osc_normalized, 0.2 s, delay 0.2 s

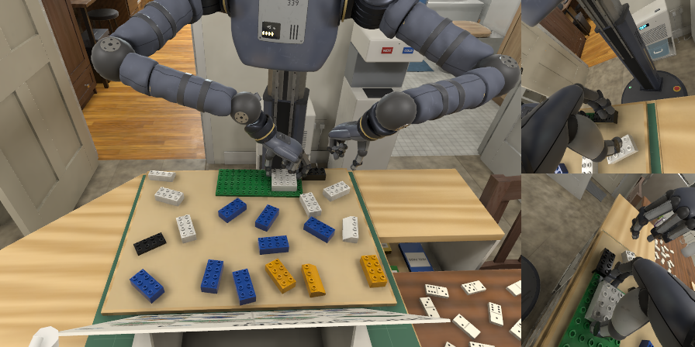R 348 62 43, 1 0 -100, -18 98 -1, 62, tips 14 5 124, 23 81 125, 6 82 125, -11 43 56, -22 42 51. L 331 210 99, 0 0 -100, 74 67 0, 39, tips 15 -20 124, 24 -74 125, 6 -74 126, -10 -40 66, -21 -39 60. Base. Camera 1032 123 618, -75 -14 -65, -20 98 2

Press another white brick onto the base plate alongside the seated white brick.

[0.046, -0.215, 0.005, -0.152, -0.020, -0.001, -0.50, 0.001, 0.005, 0.000, 0.000, 0.024, 0.000, 0.000, 0.023, 0.000, 0.001, -0.008, 0.026, -0.002, -0.006, 0.019, 0.000, 0.000, 0.000, 0.000, 0.000, 0.000, 0.19, 0.000, 0.000, 0.000, 0.000, 0.000, 0.000, 0.000, 0.000, 0.000, 0.000, 0.000, 0.000, 0.000, 0.000, 0.000, 0.000, 0.000, 0.000]
